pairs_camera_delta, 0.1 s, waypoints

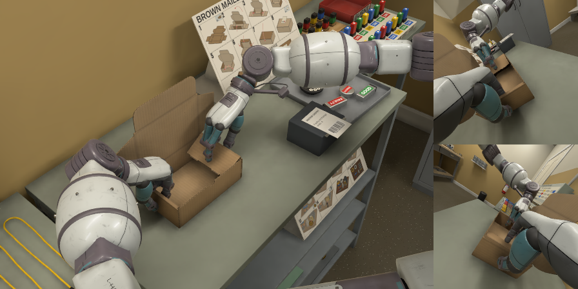R 1 20 1294, -20 86 47, -64 25 -72, 25, tips 22 26 153, 22 89 154, 8 54 89. L -140 136 1205, 7 67 74, -68 57 -46, 0, tips 22 -42 153, 26 -66 152, 9 -57 77. Base. Camera 952, 0 -74 -68

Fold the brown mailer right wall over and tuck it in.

R: position x=-1 y=+0 z=+1 rotation rx=-0.7 ry=-0.3 rz=-0.1 grip=-15 thumb thumb_x=+0 thumb_y=+5 thumb_z=-1 index index_x=+0 index_y=-2 index_z=+0 middle middle_x=+0 middle_y=+0 middle_z=-3 | L: position x=+0 y=+5 z=+5 rotation rx=-0.4 ry=+0.1 rz=-0.1 thumb thumb_x=+2 thumb_y=-22 thumb_z=-7 index index_x=+3 index_y=+15 index_z=-6 middle middle_x=+0 middle_y=+1 middle_z=+2 | base forward=+0 left=+0 turn_left=+0.0
